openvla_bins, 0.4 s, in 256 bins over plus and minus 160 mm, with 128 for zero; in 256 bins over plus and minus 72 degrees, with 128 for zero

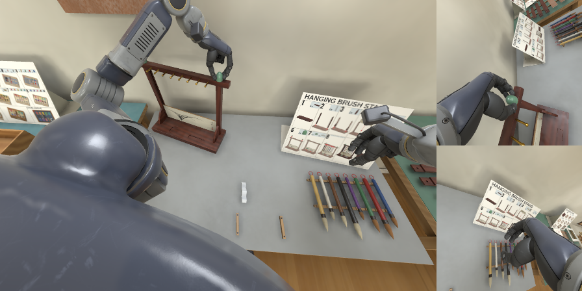R 359 25 381, -1 54 84, 55 -70 45, 28, tips 15 25 125, 24 68 126, 6 68 126, -10 40 66, -22 39 60. L 4 -253 523, -1 54 84, -94 28 -19, 18, tips 16 -30 124, 24 -62 125, 6 -64 125, -10 -41 58, -21 -40 53. Base. Head 34 57. Camera 675, 0 -54 -84

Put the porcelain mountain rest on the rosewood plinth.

128 128 128 128 128 128 74 128 128 128 128 128 128 128 128 128 128 128 128 128 128 128 128 128 128 128 152 165 45 128 141 132 129 121 130 128 122 130 128 128 129 128 128 128 128 128 128 128 128
